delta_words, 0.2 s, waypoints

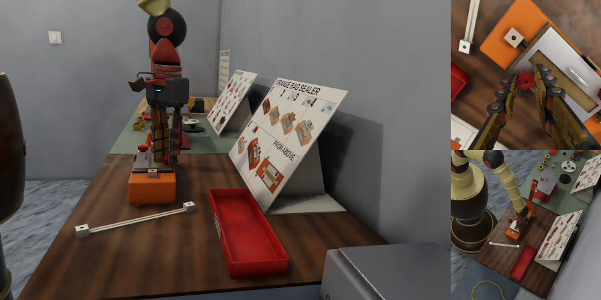R -126 220 700, 0 100 0, -81 0 59, 23. Base. Camera 312, 1 28 96, 100 -5 0

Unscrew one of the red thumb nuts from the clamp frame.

R left 1 ccw 25 close 6
